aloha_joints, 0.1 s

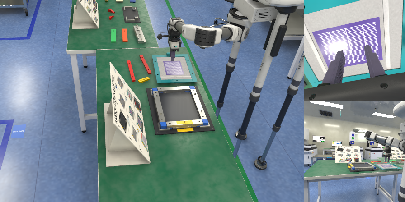R joints -39 107 98 135 83 72 -85, 544 -156 882, 0 0 -100, -16 -99 0, 36. Torso joints 630. Base. Camera 1148 1335 1905, -24 -72 -65, -96 28 5
[-0.677, 1.865, 1.715, 2.354, 1.457, 1.265, -1.476, 0.33, 0.630, 0.000, 0.000, 0.000]

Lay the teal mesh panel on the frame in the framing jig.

[-0.500, 1.855, 1.727, 2.307, 1.458, 1.268, -1.597, 0.33, 0.630, 0.000, 0.000, 0.000]
